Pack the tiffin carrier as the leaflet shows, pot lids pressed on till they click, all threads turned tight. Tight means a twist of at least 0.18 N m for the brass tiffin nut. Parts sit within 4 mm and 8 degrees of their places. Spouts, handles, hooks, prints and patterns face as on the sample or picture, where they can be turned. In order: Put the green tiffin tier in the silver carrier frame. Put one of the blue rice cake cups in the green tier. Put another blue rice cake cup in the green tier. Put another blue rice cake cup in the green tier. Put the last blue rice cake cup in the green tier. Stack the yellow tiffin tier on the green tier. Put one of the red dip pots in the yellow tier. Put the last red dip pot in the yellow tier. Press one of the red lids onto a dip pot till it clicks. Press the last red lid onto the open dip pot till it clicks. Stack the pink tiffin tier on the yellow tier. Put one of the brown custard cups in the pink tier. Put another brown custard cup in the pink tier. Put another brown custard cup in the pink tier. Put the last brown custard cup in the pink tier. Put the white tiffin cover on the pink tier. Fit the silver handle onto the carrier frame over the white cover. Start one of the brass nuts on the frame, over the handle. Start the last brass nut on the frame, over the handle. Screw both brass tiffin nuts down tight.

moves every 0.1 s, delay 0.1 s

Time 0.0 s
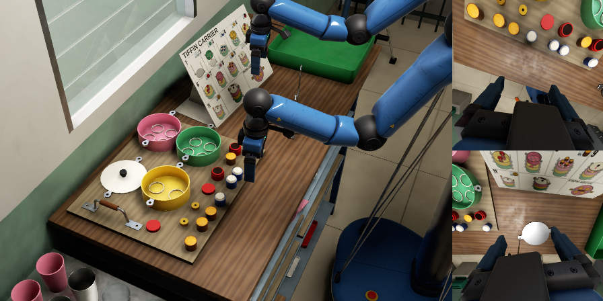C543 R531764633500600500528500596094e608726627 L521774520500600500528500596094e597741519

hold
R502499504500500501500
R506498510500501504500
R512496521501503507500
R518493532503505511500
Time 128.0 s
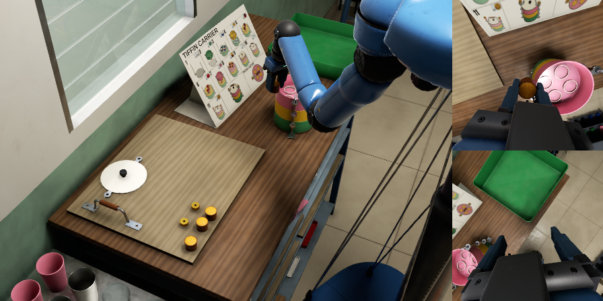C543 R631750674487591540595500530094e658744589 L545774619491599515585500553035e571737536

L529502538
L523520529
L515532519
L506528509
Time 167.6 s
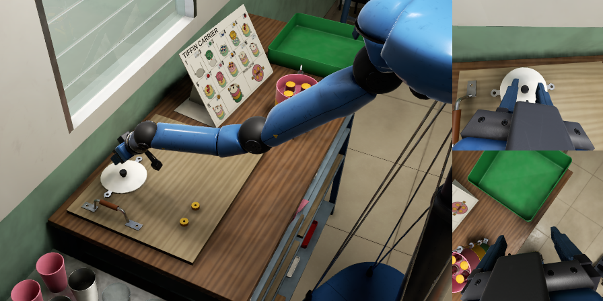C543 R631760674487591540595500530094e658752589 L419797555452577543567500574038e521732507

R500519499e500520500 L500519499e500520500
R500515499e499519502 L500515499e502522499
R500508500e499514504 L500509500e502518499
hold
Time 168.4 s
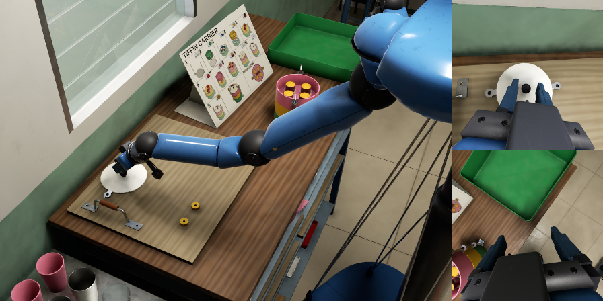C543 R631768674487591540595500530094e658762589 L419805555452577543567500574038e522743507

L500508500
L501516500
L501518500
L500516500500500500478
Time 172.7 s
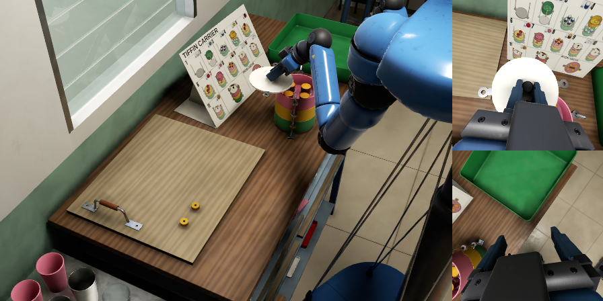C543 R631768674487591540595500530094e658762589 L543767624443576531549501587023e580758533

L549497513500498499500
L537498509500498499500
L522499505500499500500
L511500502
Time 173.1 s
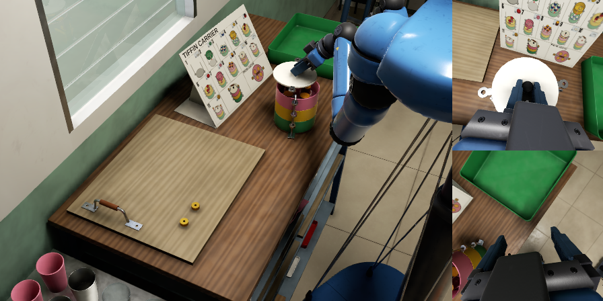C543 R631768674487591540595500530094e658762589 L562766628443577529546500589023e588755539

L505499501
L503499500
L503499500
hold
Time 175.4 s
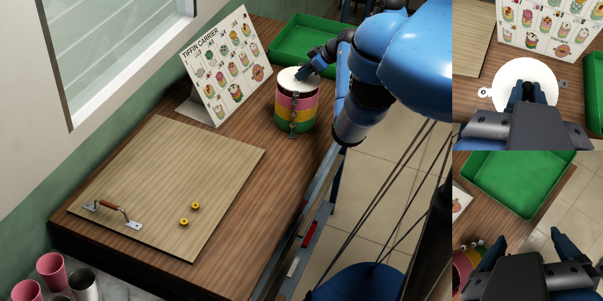C543 R631768674487591540595500530094e658762589 L565771629444577529546500589023e589755538

hold
L500503499
L500508499
L500511500
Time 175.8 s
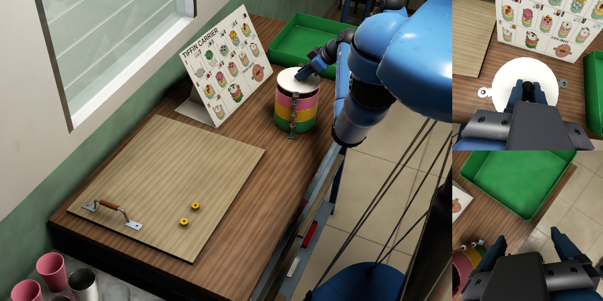C543 R631768674487591540595500530094e658762589 L565773629444577529546500589023e589755537

L501511500
L501508500
L500505500500500500510
hold
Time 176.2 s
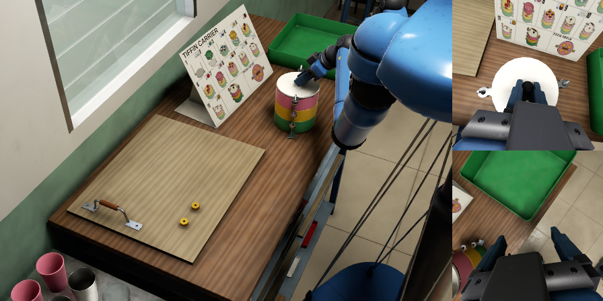C543 R631768674487591540595500530094e658762589 L565777629443577529546500589023e589756536

hold
L500500500
hold
hold
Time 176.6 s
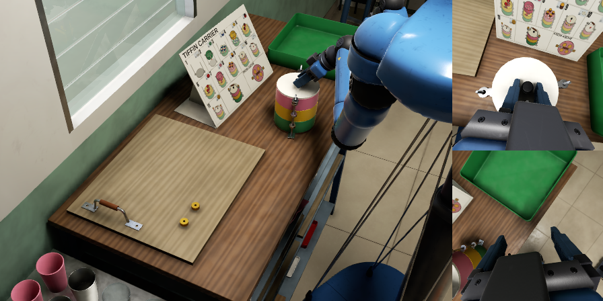C543 R631768674487591540595500530094e658762589 L565778629444577529546500589033e589756536

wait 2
L500492499
L499485498
L493482494
L484484488
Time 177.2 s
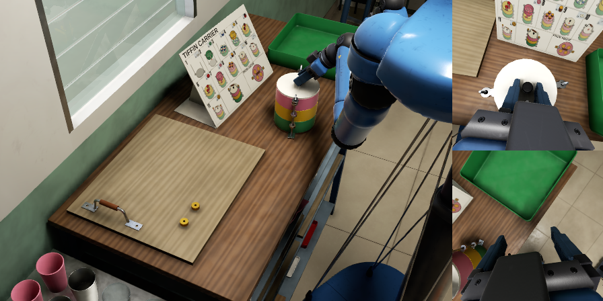C543 R631768674487591540595500530094e658762589 L565775629444577529546500589033e589756537

L473492479
L464501472499499499500
L460505469
L459506468499500499500
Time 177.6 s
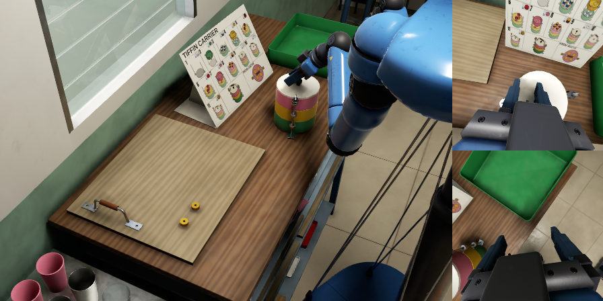C543 R631768674487591540595500530094e658762589 L554771620444578529546500589033e585759531

L459507467
L460506468500500499500
L460506468
L459507468499499499500
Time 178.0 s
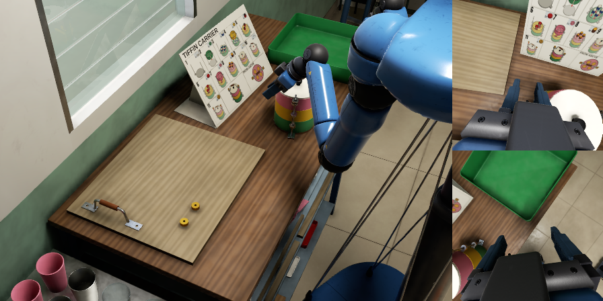C543 R630768674487591540595500530094e658762589 L537774608445579528546500589033e578764520

L460507468
L460506468499500499500
L459506468499500499500
L459506468499500499500
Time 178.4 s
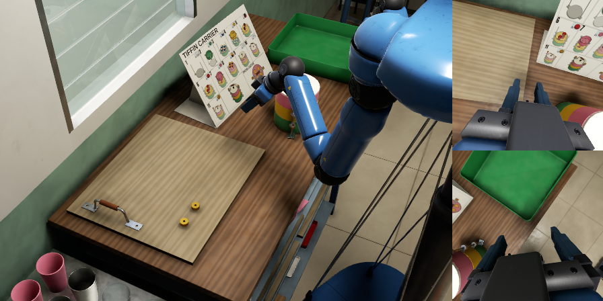C543 R631768674487591540595500530094e658762589 L519777594447580527545500589033e574767510

L460506468499500499500
L460506467
L460506467500499499500
L460506468499499499500
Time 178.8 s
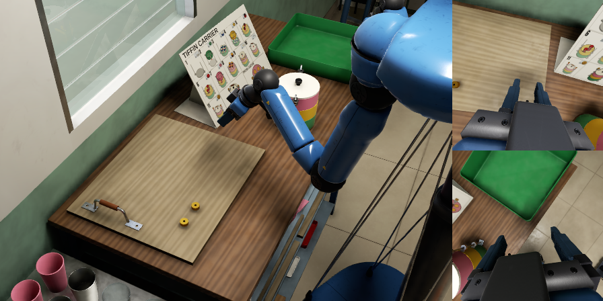C543 R631768674487591540595500530094e658762589 L498780578448582526546500589033e571767505

L459506468499500499500
L459507468499500499500
L459506468
L460506468499499499500
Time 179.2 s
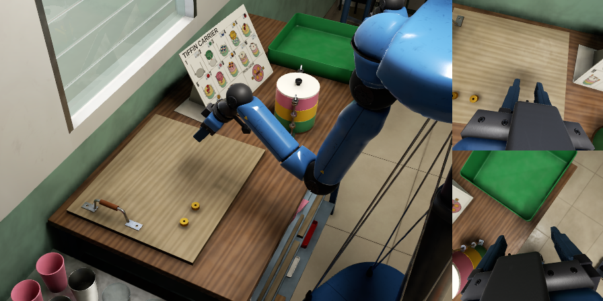C543 R631768674487591540595500530094e658762589 L480783564450583526546500589033e566767503

L460506468
L460505468499500499500
L460506468
L459506468500500499500
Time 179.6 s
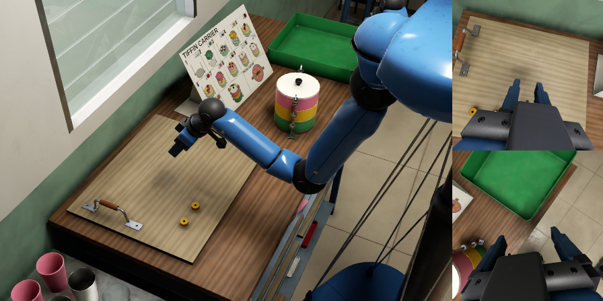C543 R631768674487591540595500530094e658762589 L461786550452584524545500589033e556765502

L460506467499500498500
L460506467
L460506468499499499500
L460506468
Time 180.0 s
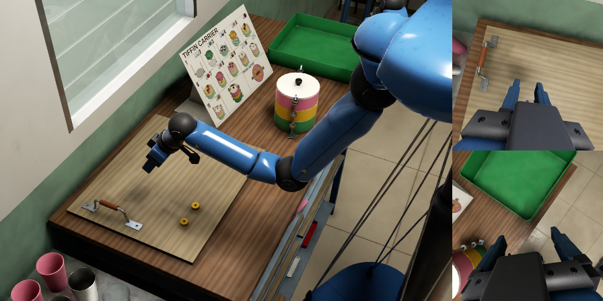C543 R631768674487591540595500530094e658762589 L443789536454585524546500589033e544760500

L460506468499500499500
L460506468
L463508471
L468511475
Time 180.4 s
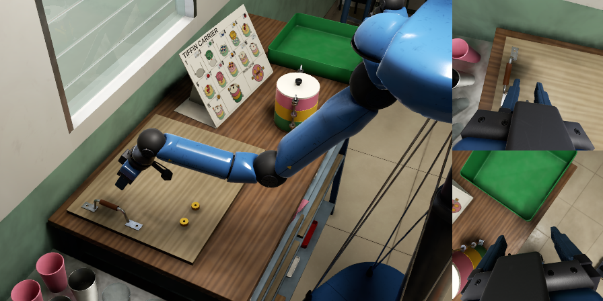C543 R631768674487591540595500530094e658762589 L424791522455586523545500589033e529751497

L479513484
L491512493
L497508498
L500503500500500499500
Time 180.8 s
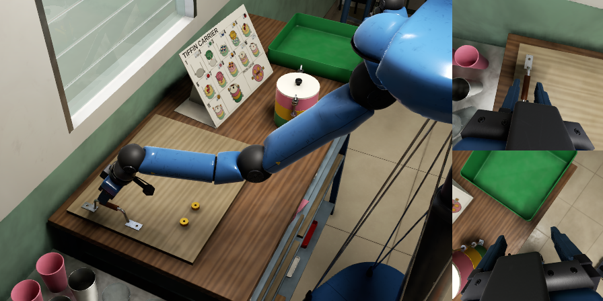C543 R630768674487591540595500530094e658762589 L414797514455586523545500589033e520744494

hold
L500500500
hold
hold
L500505500
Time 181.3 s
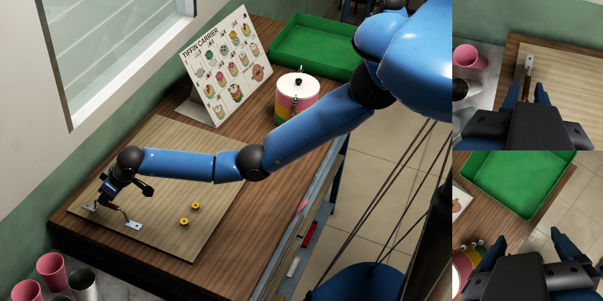C543 R631768674487591540595500530094e658762589 L414798514456587523545500589033e520743494

L501510501
L501516501
L500521500
L500518500
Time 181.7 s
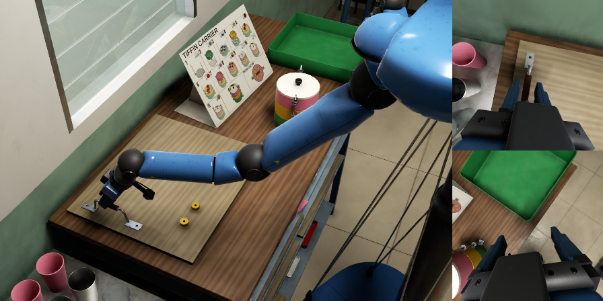C543 R631768674487591540595500530094e658762589 L414801514456587523545500589033e519743494

L500512500500500501476
L500506500
L501502500
hold
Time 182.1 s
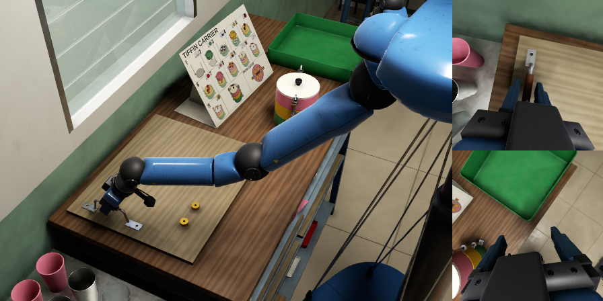C543 R630768674487591540595500530094e658762589 L414808514455586523545500589033e519743494

hold
hold
hold
hold
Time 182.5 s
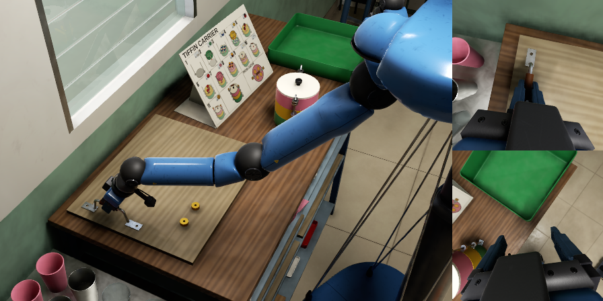C543 R631768674487591540595500530094e658762589 L414808514455586523545500589015e519743494

hold
L500492500
L503484502
L514477512500502500500
L528475523500504500500
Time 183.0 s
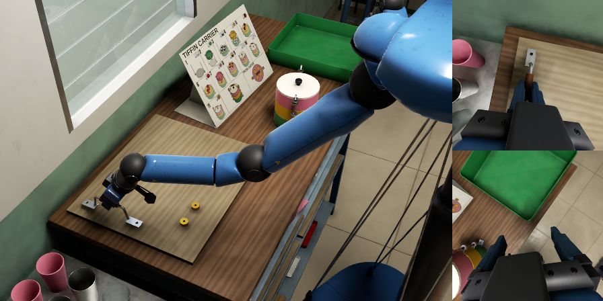C543 R630768674487591540595500530094e658762589 L415804515455586523546500589015e520744494

L536478529500507500500
L540481532500509500500
L541483534500511500500
L540485534500512500500
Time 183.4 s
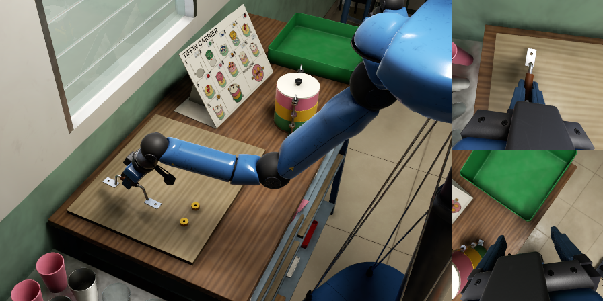C543 R631768674487591540595500530094e658762589 L430795526458586527554500584015e533754497

L540486533500511499500
L541485533500511499500
L541485534500512500500
L542485534501512500500
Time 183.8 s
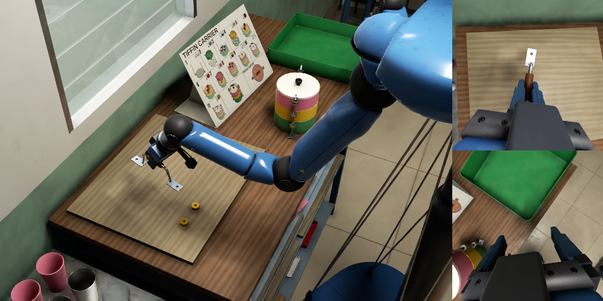C543 R630768674487591540595500530094e658762589 L450788542464587534569501572015e544760500

L542485534501511500500
L541485534500511500500
L541485534500512499500
L541485534500512499500
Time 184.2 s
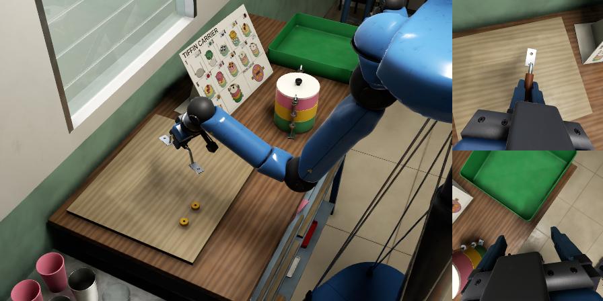C543 R631768674487591540595500530094e658762589 L469781557470587540580501560015e552763502

L541485534500512500500
L542485533500511500500
L542485533501511500500
L542485533501512500500
